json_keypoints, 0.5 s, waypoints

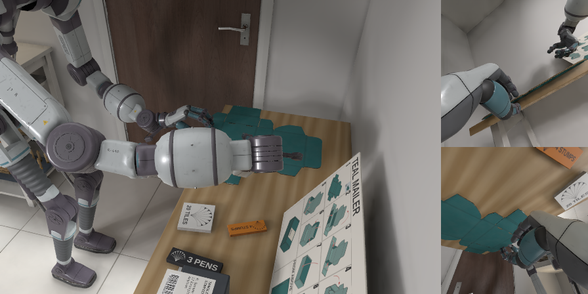R 788 -52 936, -32 94 -7, -33 -18 -93, 28, tips 22 33 153, 30 82 155, 6 82 154. L 602 191 802, 93 1 -37, -37 0 -93, 18, tips 22 -40 152, 30 -77 154, 6 -79 154. Base. Camera 938 -922 1593, -19 77 -60, 97 25 2
{"right": {"points": [826.7, -165.1, 944.5, 795.7, -47.5, 958.5, 779.9, -56.3, 913.6], "thumb": [21.6, 33.4, 153.1], "index": [29.7, 82.1, 154.7], "middle": [6.0, 82.1, 154.1]}, "left": {"points": [491.0, 189.4, 846.8, 595.3, 191.0, 784.6, 609.4, 191.0, 819.7], "thumb": [21.8, -39.9, 152.1], "index": [29.5, -77.4, 154.0], "middle": [6.1, -78.8, 154.2]}, "base": [0.0, 0.0, 0.000]}

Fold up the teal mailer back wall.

{"right": {"points": [826.5, -165.1, 944.6, 795.4, -47.6, 958.3, 779.7, -56.3, 913.9], "thumb": [21.8, 33.6, 152.6], "index": [29.7, 81.7, 154.0], "middle": [6.0, 82.2, 154.2]}, "left": {"points": [497.0, 189.4, 846.2, 601.9, 191.2, 785.6, 614.6, 191.3, 817.1], "thumb": [21.7, -40.7, 151.9], "index": [29.5, -76.1, 154.0], "middle": [6.0, -75.9, 153.7]}, "base": [-0.2, 0.0, 0.000]}
